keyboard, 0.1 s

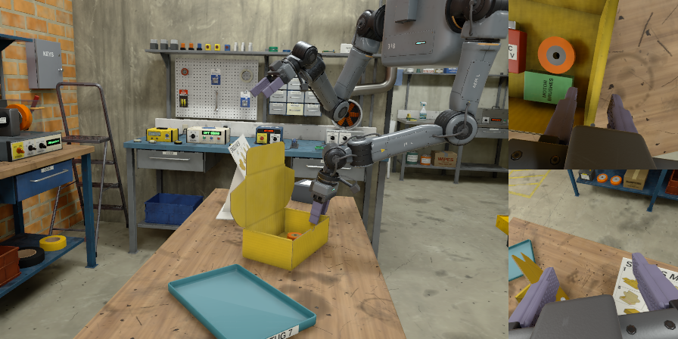R 22 23 1393, -71 64 -29, -38 0 93, 94. L 214 408 1251, -18 98 11, 53 0 85, 40. Base. Camera 482, 1 20 98, 100 -3 0

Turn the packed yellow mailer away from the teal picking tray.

L> f1
